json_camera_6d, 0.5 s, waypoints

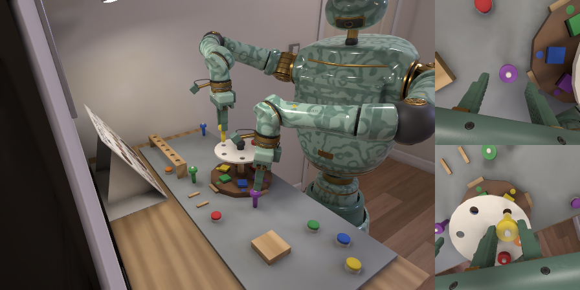R 17 -68 892, 5 89 45, -30 -41 86, 30. L 118 102 759, -9 88 47, 20 -44 87, 54. Base. Camera 550, -5 -89 -45
{"right": {"position": [0.017, -0.068, 0.892], "rotation": [-0.953, 0.180, -0.244, -0.298, -0.414, 0.860], "gripper": 0.030}, "left": {"position": [0.118, 0.102, 0.759], "rotation": [-0.976, -0.170, 0.133, 0.196, -0.444, 0.874], "gripper": 0.054}, "base": [0.000, 0.000, 0.000]}

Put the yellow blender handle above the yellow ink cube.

{"right": {"position": [0.020, -0.029, 0.911], "rotation": [-0.953, 0.179, -0.245, -0.299, -0.413, 0.860], "gripper": 0.020}, "left": {"position": [0.115, 0.122, 0.771], "rotation": [-0.976, -0.170, 0.133, 0.196, -0.444, 0.874], "gripper": 0.054}, "base": [0.000, 0.000, 0.001]}
